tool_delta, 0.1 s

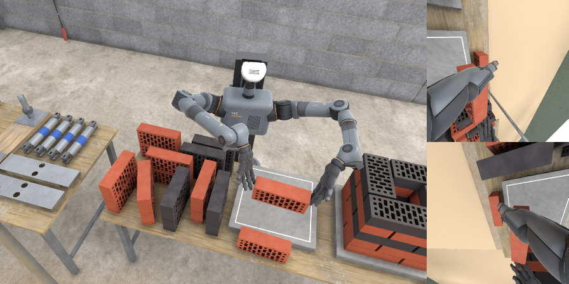R 218 1022 755, 46 17 -87, -1 98 19, 25, tips 58 103 74, 33 140 100, 6 150 105, -23 151 88. L 466 1003 726, -90 -11 -42, -3 -95 31, 25, tips 58 -103 74, 33 -139 102, 6 -151 104, -23 -155 80. Base. Camera 1455, 3 72 69, 100 -5 0

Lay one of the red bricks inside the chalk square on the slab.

R475534496504510510501t500500500i500503496m500503496r503470528 L465481493491503488499t500500499i501496494m500503504r504535535
